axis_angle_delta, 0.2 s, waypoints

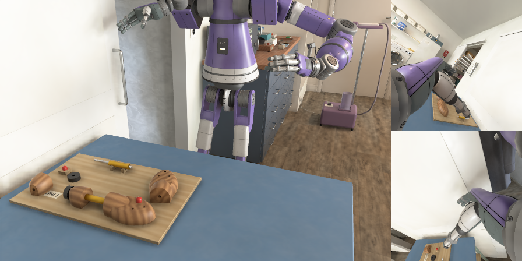R 399 -238 432, 86 -10 -50, -13 -99 -4, 96, tips 15 -12 123, 21 106 124, 4 106 125, -13 107 122. L 411 295 330, 34 -93 -15, -88 -26 -41, 96, tips 15 12 123, 21 -106 124, 4 -106 125, -13 -107 122. Base. Camera 1435 501 559, -83 -38 -41, -41 91 -1

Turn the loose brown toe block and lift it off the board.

right position: 0.0 0.0 0.0; rotation: -0.63 0.16 -0.76 0.1
left position: 0.0 0.0 0.0
base: 0.3 2.9 -1.2
